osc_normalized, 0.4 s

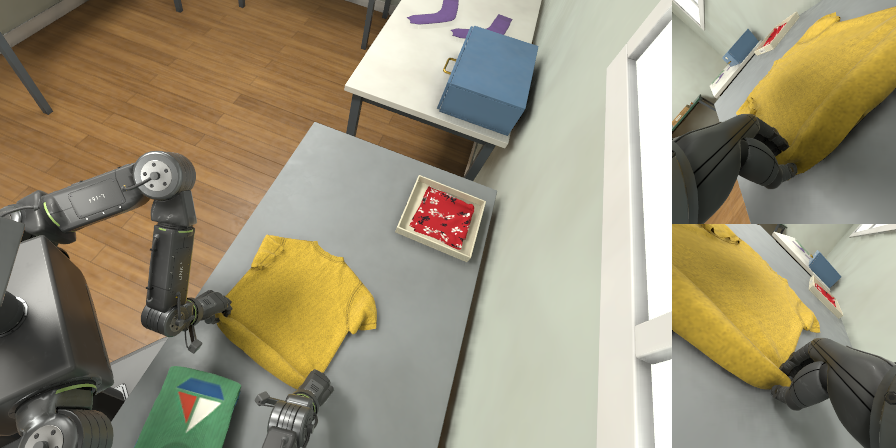R 464 -292 815, 0 0 -100, 89 45 0, 6, tips 13 32 104, 18 51 105, 3 50 105, -11 47 102, -23 49 92. L 343 -26 815, 0 0 -100, -96 -29 0, 10, tips 13 -30 103, 18 -52 105, 4 -52 104, -11 -51 102, -23 -52 92. Base. Camera 353 -408 1797, 34 42 -84, 86 -50 10

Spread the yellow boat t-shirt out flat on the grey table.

[-0.043, -0.022, 0.005, 0.000, 0.000, 0.000, 0.43, 0.000, -0.035, 0.000, -0.001, 0.050, -0.002, 0.000, 0.028, -0.002, 0.000, 0.028, 0.000, 0.000, 0.037, 0.000, -0.049, -0.016, -0.001, 0.000, 0.000, 0.000, 0.30, 0.001, 0.038, 0.000, 0.001, -0.044, 0.002, 0.000, -0.035, 0.001, 0.000, -0.030, 0.000, 0.004, -0.035, 0.000, 0.000, 0.000, 0.000]
